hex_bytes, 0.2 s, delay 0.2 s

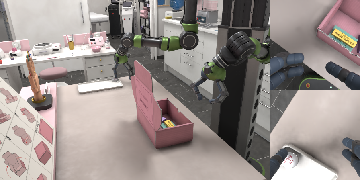R -99 493 1388, 7 100 -5, 86 -8 -50, 100, tips 0 -59 145, 12 58 147, -12 58 147. L 244 400 790, -29 90 -32, -73 0 68, 34, tips 0 26 129, 12 -26 130, -12 -25 131. Base. Camera 527, -2 39 92, 100 5 0

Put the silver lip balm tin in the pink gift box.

78D7FD7F7800800800345800800800800800800800800800800800800800800800B9F800800800800800800800800800800800800
